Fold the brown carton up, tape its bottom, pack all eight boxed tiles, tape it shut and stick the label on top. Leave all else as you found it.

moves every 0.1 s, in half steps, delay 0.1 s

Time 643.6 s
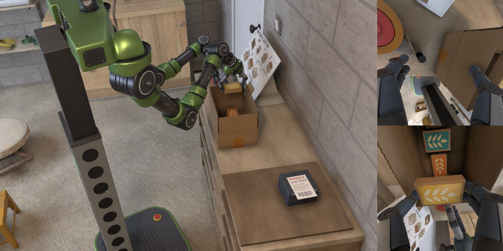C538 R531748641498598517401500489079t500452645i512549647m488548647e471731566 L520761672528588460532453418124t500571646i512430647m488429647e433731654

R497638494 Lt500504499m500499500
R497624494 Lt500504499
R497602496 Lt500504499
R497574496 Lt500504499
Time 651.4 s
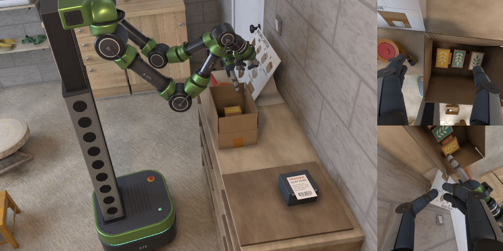C538 R544707614512586550408492537004t500490643i512511645m488511645e469727596 L533741644520598503512500401126t500575645i512427647m488426647e442719683

R459582375512514524500t500494503i500504502m500503502
R455596386514516526500
R453608396515518530500
R451620411515522530500
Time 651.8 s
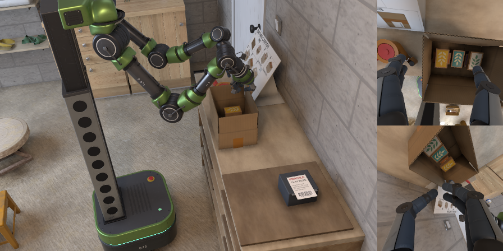C538 R538722593505583556413475544009t500486645i512513646m488513646e462732585 L533741644521598503512500401126t500575645i512427647m488426647e442719682

R453628423515524532500
R455632436511528531500m500501500
R461628448508530527500
R470608462504526522500
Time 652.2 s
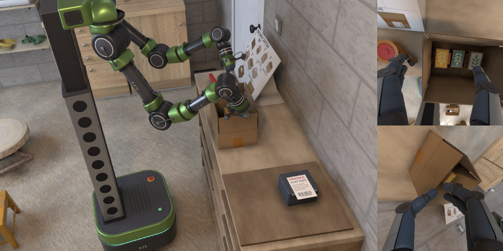C538 R530743580499577563427456552011t500485645i512514647m488514646e450738580 L533741644521598503512500401126t500575645i512427647m488426647e442719682

R478582475503522516500
R486548486500514510500
hold
hold
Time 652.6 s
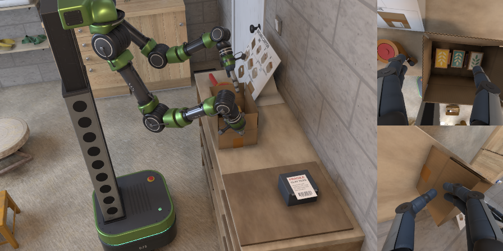C538 R527757576499576565438449559011t500485645i512514647m488514646e444741581 L533741644521598503512500401126t500575645i512427647m488426647e442719683

hold
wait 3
L497498505
R497496505
hold
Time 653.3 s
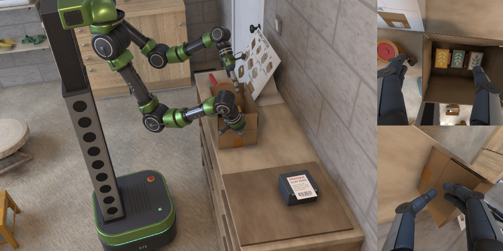C538 R527757575499576564438449560011t500485645i512514647m488514646e443741581 L533741644521598503512500401126t500575645i512427647m488426647e442719683

hold
L496498503
hold
hold
R498496523 L498518498
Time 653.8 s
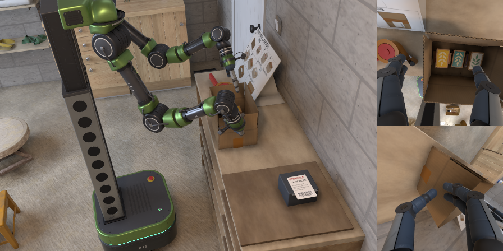C538 R527757576499577564438449560011t500485645i512514647m488514646e443741581 L533741644521598503512500401126t500575645i512427647m488426647e442720683

R496496547 L499540492
R492500576 L499564484
R487510595 L502574475
R486530598 L502558453
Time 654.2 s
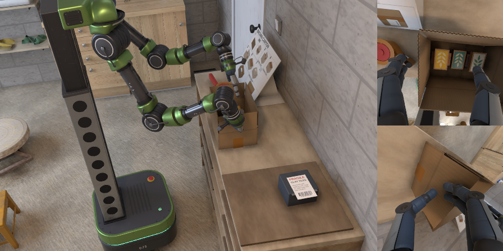C538 R526757584499577564438449560011t500485645i512514647m488513646e442742584 L533748642521598503512500401126t500575645i512427647m488426647e441721683

R486552589 L505536432
R489564569m500504502 L507528418
R492564548 L508536416
R495548529m500502501 L506554426m500505502
